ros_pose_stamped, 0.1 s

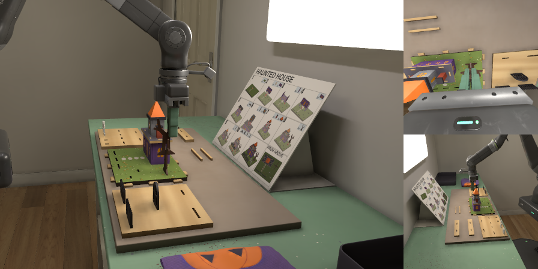R 526 -259 131, 0 0 -100, -17 -98 0, 4. Base. Camera 165 -1072 366, 46 85 -26, 88 -47 4
pose: {position: {x: 0.5264, y: -0.2589, z: 0.1314}, orientation: {x: 0.996, y: -0.088, z: -0.001, w: 0.001}}
gripper: {position: 0.0038}
base: {forward: 0.0000, left: 0.0000, turn_left: 0.000}

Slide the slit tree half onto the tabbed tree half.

pose: {position: {x: 0.5259, y: -0.2583, z: 0.1255}, orientation: {x: 0.996, y: -0.088, z: -0.001, w: 0.001}}
gripper: {position: 0.0000}
